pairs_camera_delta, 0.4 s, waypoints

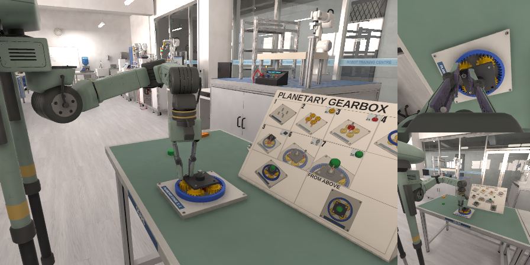R -37 105 703, 1 96 27, 98 -6 18, 18. Base. Camera 354, 0 -96 -27

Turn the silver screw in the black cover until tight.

position x=-5 y=+0 z=-4 rotation rx=-0.2 ry=-52.0 rz=-14.2 | base forward=+0 left=+0 turn_left=+0.0
